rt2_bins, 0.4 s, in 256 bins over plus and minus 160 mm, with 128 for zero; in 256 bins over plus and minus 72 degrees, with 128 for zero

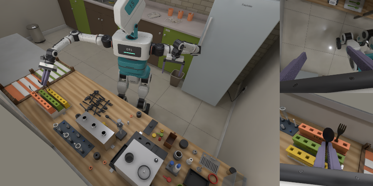R 554 -595 203, 77 -4 -64, -5 -100 0, 7. L 199 380 264, 0 0 -100, 0 -100 0, 128. Base. Camera 1148 314 1016, -65 -13 -75, -24 97 4

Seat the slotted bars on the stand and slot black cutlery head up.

0 132 110 122 127 117 110 255 128 128 128 128 128 128 0 128 128 128
